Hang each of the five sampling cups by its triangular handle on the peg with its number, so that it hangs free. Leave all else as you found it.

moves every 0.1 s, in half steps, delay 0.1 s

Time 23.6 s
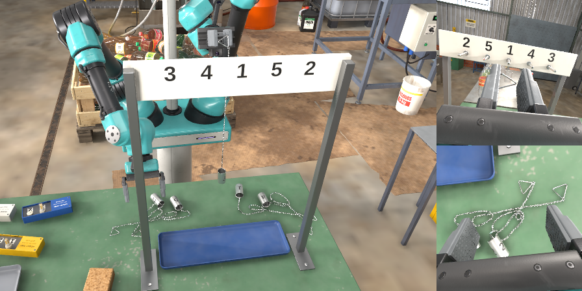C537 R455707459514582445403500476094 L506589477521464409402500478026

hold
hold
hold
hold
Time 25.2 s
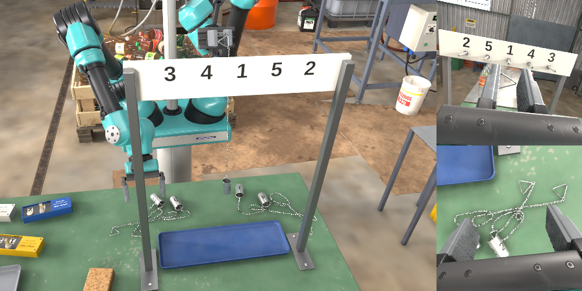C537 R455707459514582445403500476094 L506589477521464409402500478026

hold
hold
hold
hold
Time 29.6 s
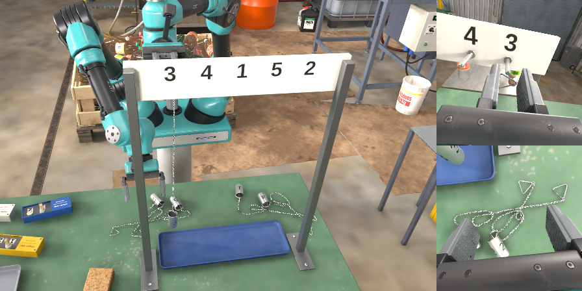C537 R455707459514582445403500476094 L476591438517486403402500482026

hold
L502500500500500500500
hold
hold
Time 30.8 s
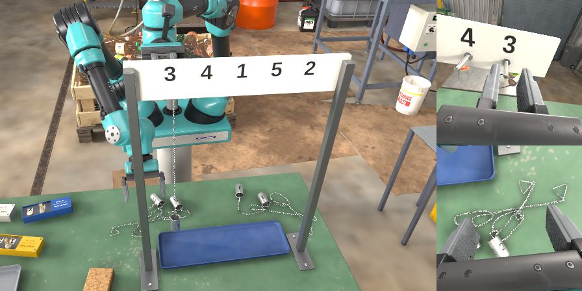C537 R455707459514582445403500476094 L476590436517486402402500482026

L503500482
L503500484
L503500484
L503500482
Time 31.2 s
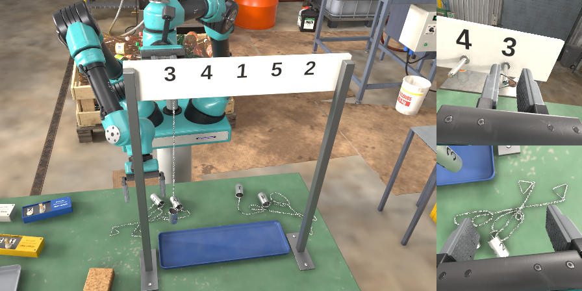C537 R455707459514582445403500476094 L476590432517486402402500483026

L505500482
L503500482
L503502484
L501504486
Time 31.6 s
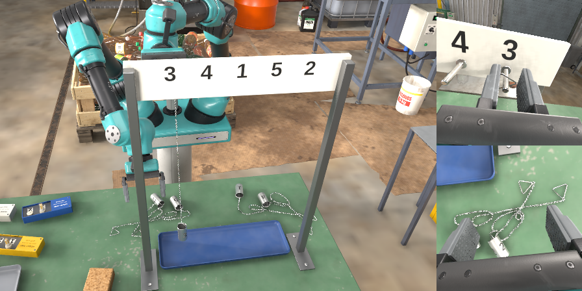C537 R455707459514582445403500476094 L477591428517486402402500482026

L502502492
hold
hold
hold
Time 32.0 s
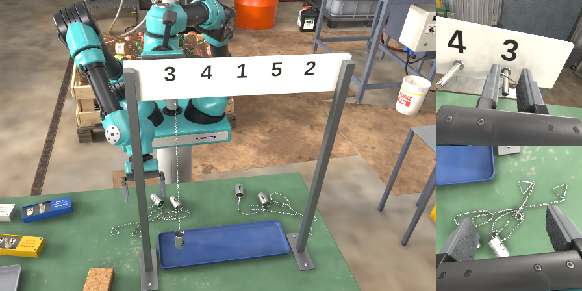C537 R455707459514582445403500476094 L477591427517486402402500482026

hold
hold
hold
hold
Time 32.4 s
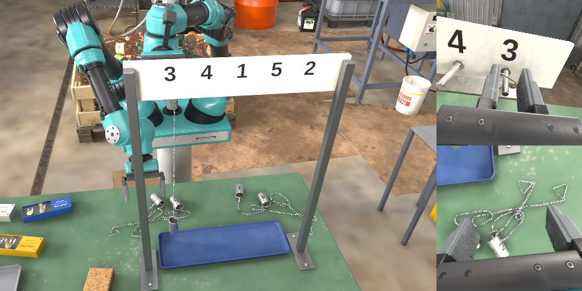C537 R455707459514582445403500476094 L477591427517486402402500483026

hold
hold
hold
hold
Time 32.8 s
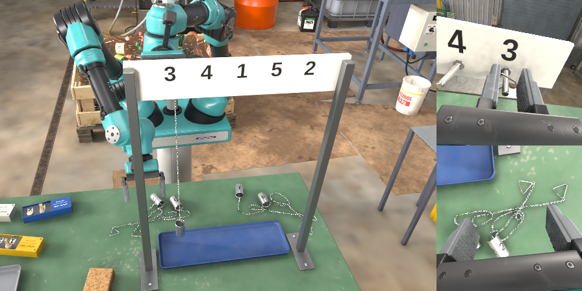C537 R455707459514582445403500476094 L477591427517486402402500482026

hold
hold
hold
L500500498500500500519
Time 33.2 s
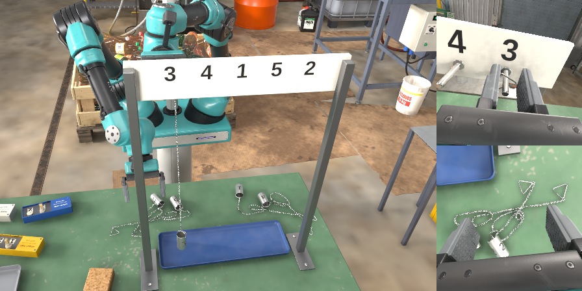C537 R455707459514582445403500476094 L477591427517486402402500483026

hold
hold
hold
hold
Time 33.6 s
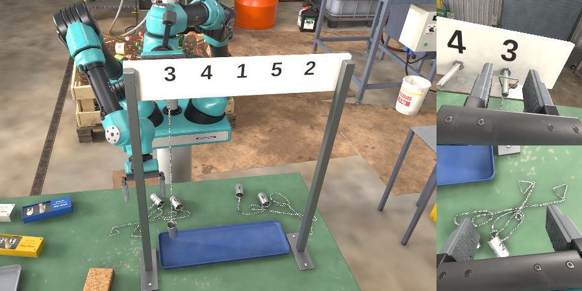C537 R455707459514582445403500476094 L477591426517486402402500482043

hold
hold
hold
hold
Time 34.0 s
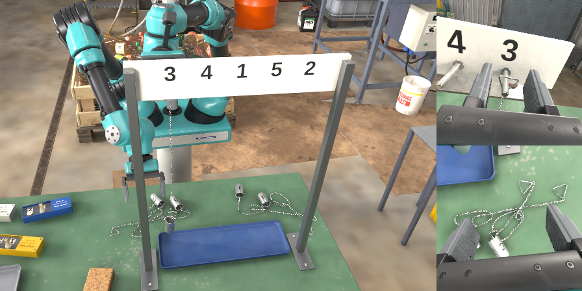C537 R455707459514582445403500476094 L477591426517486402402500482045

hold
R498506492500498500500 L499500512
R493512484502496502466 L495500526
R488522471506492502500 L491498549
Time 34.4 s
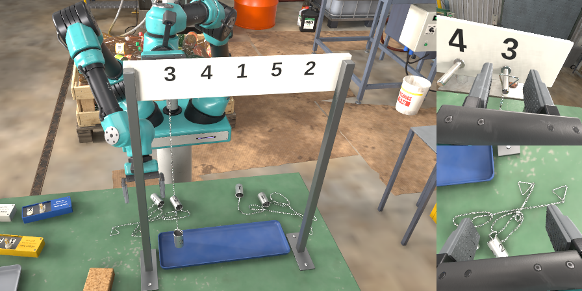C537 R455707459514582445403500475094 L477591427517486402402500483045

R484530459508488502500 L489502563
R479534451508486502500 L498508566504502500500
R481536453506484502500 L511518557510506499515
R488526465504488502500 L532536540516504503500
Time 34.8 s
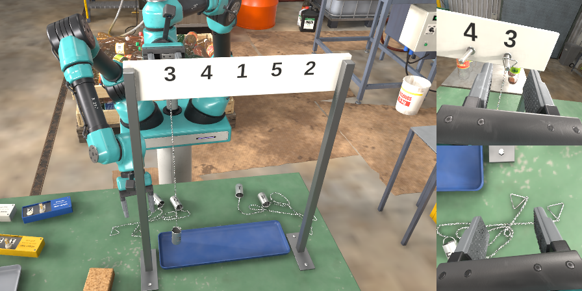C537 R451714450518586452406500466060 L476592441516488402401501484045

R491516476502492502500 L551554525518502507500
R495506490500496500500 L571572518521500511500
L587586519525498515500
L597592521527494517500
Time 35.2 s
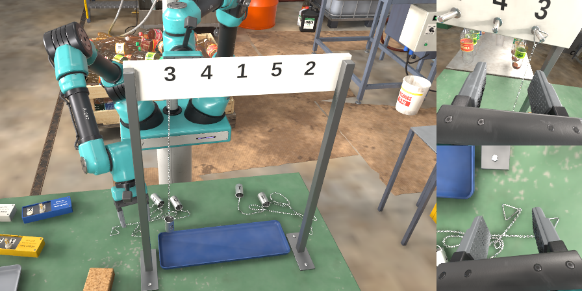C537 R450717445520587454408500461060 L488605447515503401401497485060

L595590519525492519500
L597588519523490519500
L595588521523488519500
L597590521523488521500
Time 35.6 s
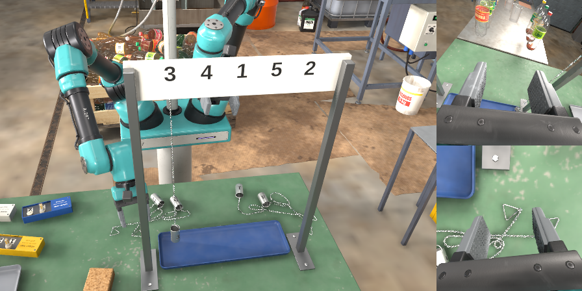C537 R450717445520586454408500461060 L509625451519522404404487477060

L599594520523486523500
L595588521523482523500
L595590521523482523500
L597590521521480523500
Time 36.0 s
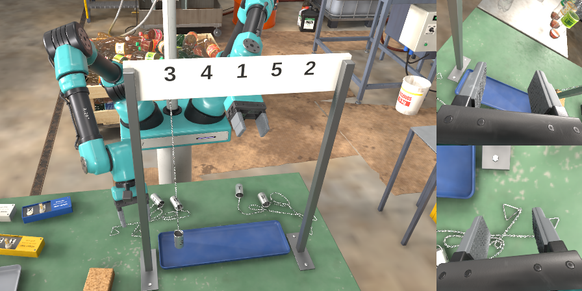C537 R450717445520586454408500461060 L531644455525542412410476463060

L599592522521478525500
L595590521519478525500
L597590521519476525500
L595590521519474523500
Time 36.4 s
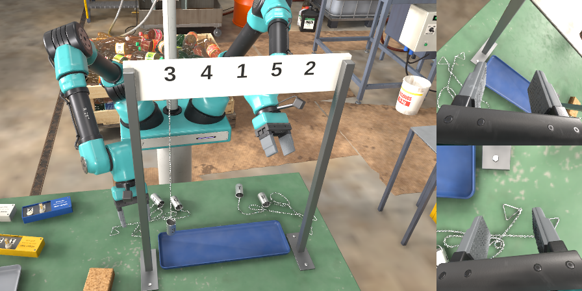C537 R450717445520586454408500461060 L552664460528559424423467446060

L597592521519474523500
L589590519517474525500
L585588519515474525500
L571590516515476523500
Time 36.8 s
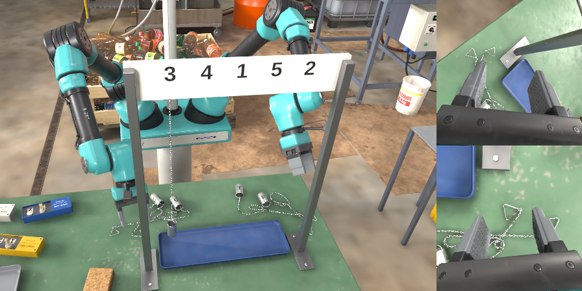C537 R450717445520586454408500461060 L572684464530574439442463427060

L555588511515478523500
L530588506515480523500
L516588505513482523500
L506578502513486521500
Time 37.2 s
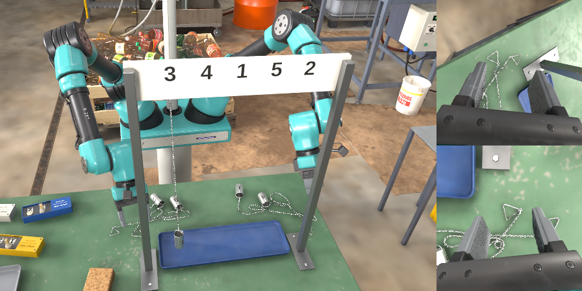C537 R450717445520586454408500461060 L582703466524585453462464415060

L502560500511490515500
L500542500507492512500
L500524502504496506500
L500512500502498502500
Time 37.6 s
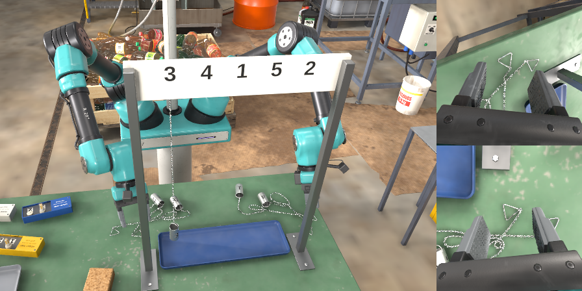C537 R450717445520586454408500461060 L583715467518590460472466410060

hold
hold
hold
hold
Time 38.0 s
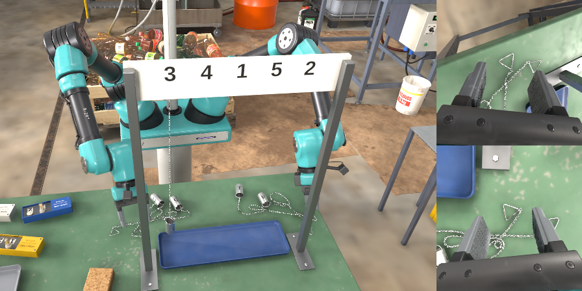C537 R450717445520586454408500461060 L583716466517590461473466410060

hold
hold
hold
hold
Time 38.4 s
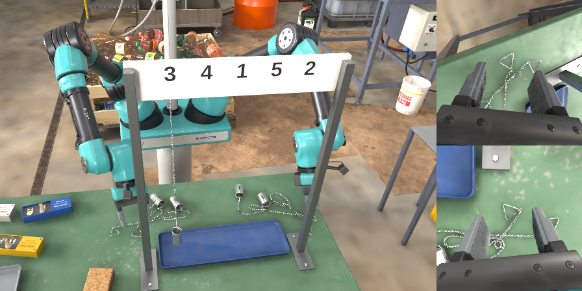C537 R450717445520586454408500461060 L583716466518590461473466410060

hold
hold
hold
hold
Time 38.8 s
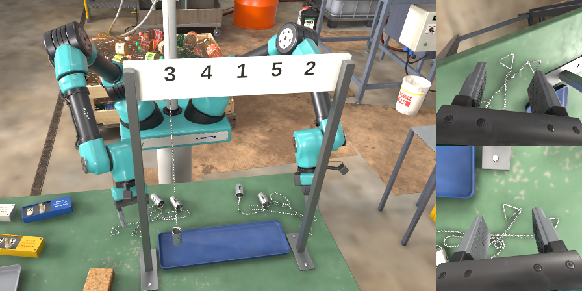C537 R450717445520586454408500461060 L583716466518590461473466410060

hold
hold
hold
hold
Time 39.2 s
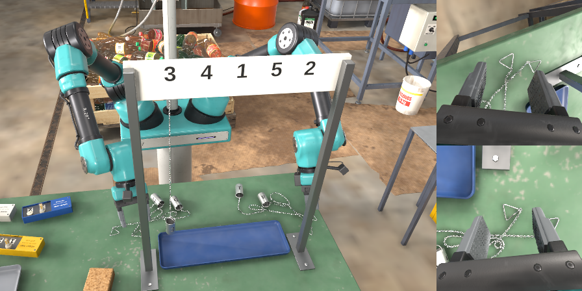C537 R450717445520586454408500461060 L583716466518590461473466410060

hold
hold
hold
hold
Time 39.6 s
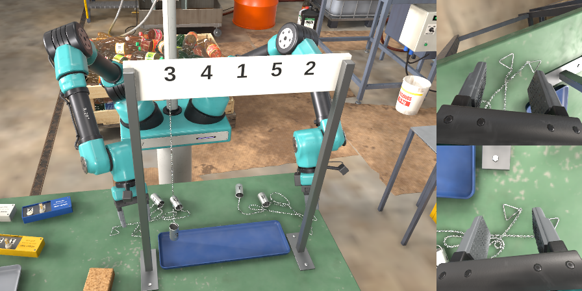C537 R450717445520586454408500461060 L583716466518590461473466410060

hold
hold
hold
hold
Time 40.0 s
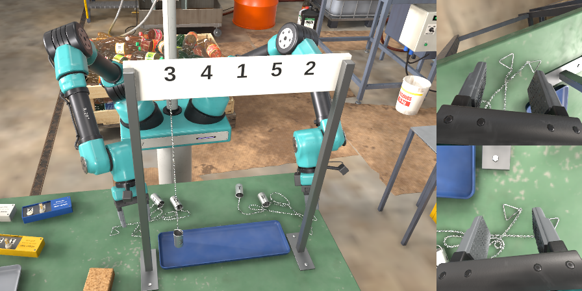C537 R450717445520586454408500461060 L583716466518590461473466410060

R500500500500500500460
R504502498500500500460
R508504494500498500460
R513508489498498500466
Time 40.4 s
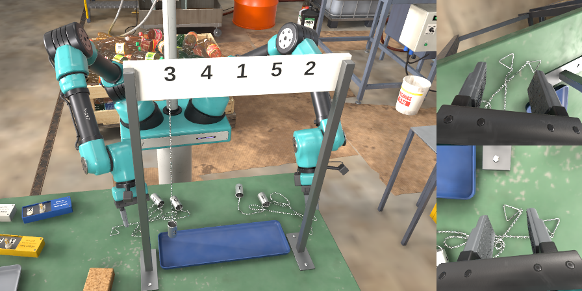C537 R450718445520586454408500461043 L583716466518590461473466410060

R517512485498498500500
R521520485
R519526485500498500500
R513528489502498500500
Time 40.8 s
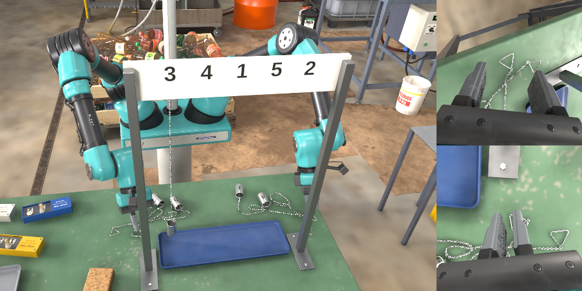C537 R454721442520586453409500460013 L583716466518590461473466410060

R506524494
R502516498
R500510500
hold
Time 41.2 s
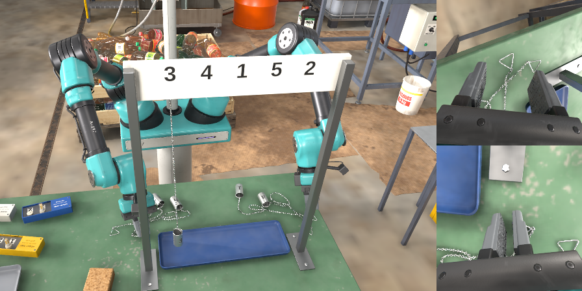C537 R455724441521586454409500459013 L583716466518590461473466410060

hold
hold
R500510500502500500487
hold
